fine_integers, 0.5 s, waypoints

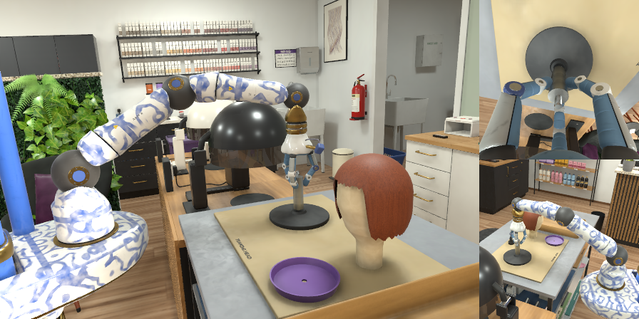R 585 -283 126, 1 1 -100, -78 62 0, 25, tips 0 -21 146, 16 10 146, -17 11 146. Base. Camera -163 -903 433, 63 74 -23, 75 -66 -6
58455,-28313,12572,-13571,28217,40,2452,0,-2095,14588,1627,1044,14588,-1740,1085,14585,0,0,0

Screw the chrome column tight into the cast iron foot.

58473,-28284,12443,-19795,24266,66,3235,0,-2529,14609,2018,1267,14624,-2111,1298,14617,-10,-15,1
